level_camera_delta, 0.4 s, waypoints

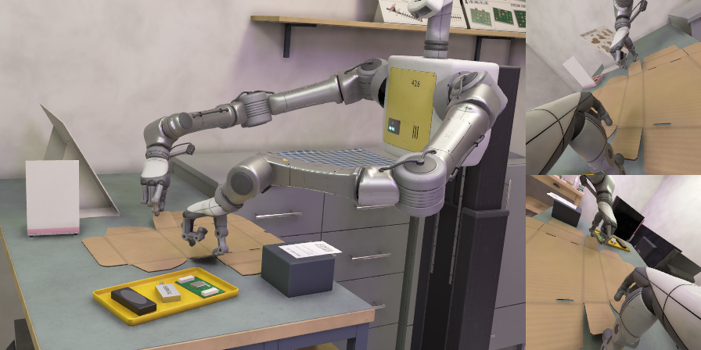R -249 485 1635, 5 99 -9, -6 -9 -99, 34, tips 13 13 124, 17 81 124, 7 47 80, -11 43 71. L -109 487 1374, -6 99 10, 86 10 -49, 34, tips 13 -14 124, 16 -81 124, 6 -47 81, -11 -43 72. Base. Camera 522, 1 22 98, 100 -6 0

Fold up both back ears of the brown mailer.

R520477467491498496483t503518496i500500500m500500500r500500500 L484475534508502505483t503482496i500500500m500500500r500499500 B500500500
